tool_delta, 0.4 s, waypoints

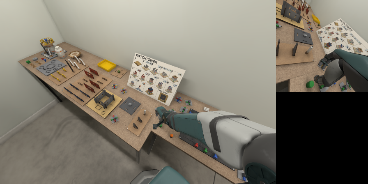R 138 652 322, 1 100 2, -12 -2 99, 32, tips 15 24 124, 24 70 125, 6 71 125. Base. Head 52 50. Camera 732, 0 77 64, 100 0 0

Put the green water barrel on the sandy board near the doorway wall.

R476483522502502508501t500500500i500500500m500500500 B500500500 E499500
